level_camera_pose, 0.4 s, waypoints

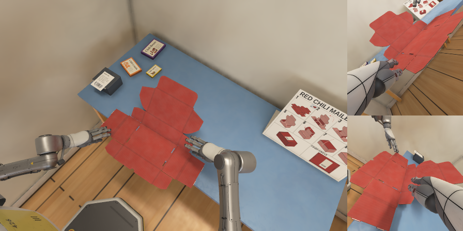R 170 896 235, 0 100 0, -74 0 67, 37, tips 31 105 101, 28 152 109, 5 165 110, -19 156 106. L -385 1023 338, 11 99 7, -82 14 -55, 39, tips 30 -104 101, 29 -155 104, 5 -165 110, -19 -154 108. Base. Camera 1828, 3 89 45, 100 -3 0
R542724309500600500426500567037t500500500i500500500m500500500r500500500 L404756335511599507418514445039t500500500i500500500m500500500r500500500 B500500500

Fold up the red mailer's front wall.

R542724308500600500426500567098t479390534i497464525m501459524r506472520 Lr500497497 B500499500
